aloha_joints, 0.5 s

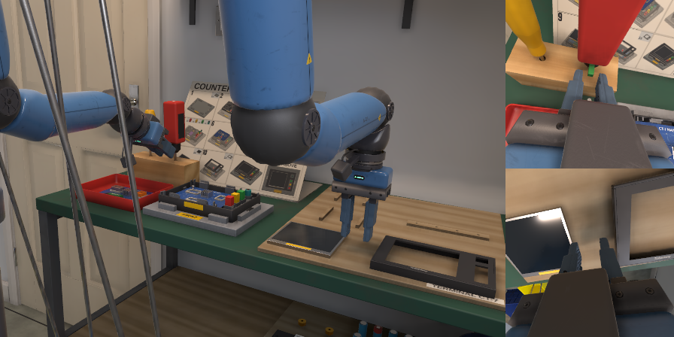R joints 6 7 88 0 -95 -6, 477 -258 49, 0 0 -100, 0 -100 0, 30. L joints 10 -1 91 13 -35 -15, 603 275 104, 82 1 -57, 1 -100 0, 22. Torso joints 823. Base. Camera -306 -431 357, 87 43 -25, 46 -89 4
[0.166, -0.026, 1.580, 0.221, -0.606, -0.269, 0.23, 0.106, 0.116, 1.543, -0.003, -1.654, -0.105, 0.32, 0.823, 0.000, 0.000, 0.000]

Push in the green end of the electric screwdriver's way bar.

[0.167, -0.026, 1.582, 0.221, -0.609, -0.269, 0.00, 0.105, 0.115, 1.543, -0.003, -1.655, -0.105, 0.32, 0.823, 0.000, 0.000, 0.000]
